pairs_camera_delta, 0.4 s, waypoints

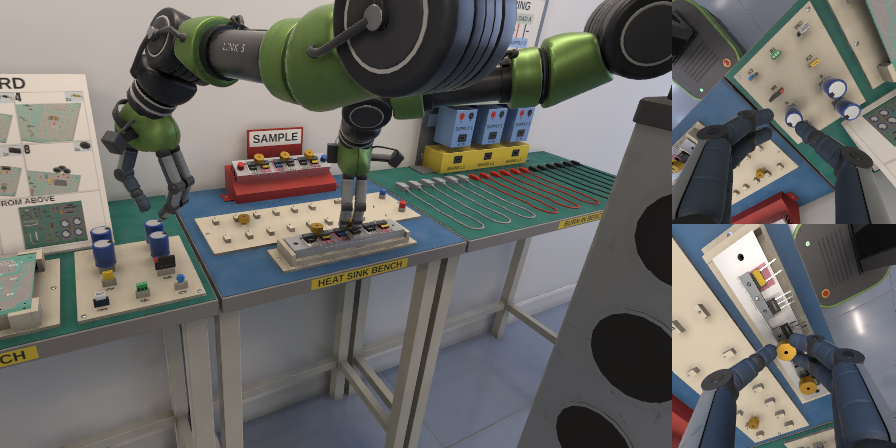R 22 -14 799, -7 90 42, 11 43 -90, 13, tips 0 -15 145, 12 14 146, -12 16 146. L -269 -30 659, -7 90 44, -96 -18 22, 24, tips 0 21 146, 12 -20 147, -12 -20 146. Base. Camera 392, 7 -90 -43

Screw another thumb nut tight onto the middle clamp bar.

R: position x=+1 y=+0 z=-1 rotation rx=-3.8 ry=+52.2 rz=+24.8 grip=-13 thumb thumb_x=+0 thumb_y=+4 thumb_z=-1 index index_x=+0 index_y=-2 index_z=+0 middle middle_x=+0 middle_y=-4 middle_z=-1 | L: position x=+0 y=+0 z=+0 rotation rx=+0.0 ry=+0.4 rz=+0.3 grip=-1 thumb thumb_x=+0 thumb_y=+0 thumb_z=+0 index index_x=+0 index_y=+0 index_z=+0 middle middle_x=+0 middle_y=+0 middle_z=+0 | base forward=+0 left=+0 turn_left=+0.0
